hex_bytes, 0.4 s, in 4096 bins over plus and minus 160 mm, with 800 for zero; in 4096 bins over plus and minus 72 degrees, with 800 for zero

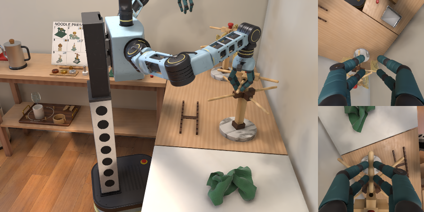R 333 586 1097, 0 100 0, -90 0 43, 7, tips 19 -12 130, 19 12 131, -19 12 131, -19 -12 131. L 162 466 1826, 18 98 9, -36 -2 93, 26, tips 18 21 131, 19 -21 131, -19 -21 131, -19 21 131. Base. Camera 897, 0 53 85, 100 0 0

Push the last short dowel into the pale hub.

6D98097D17F9834817FFF800800800800800800800800800800800800800800800800800800C31800800800800800800800800800800800800800800800
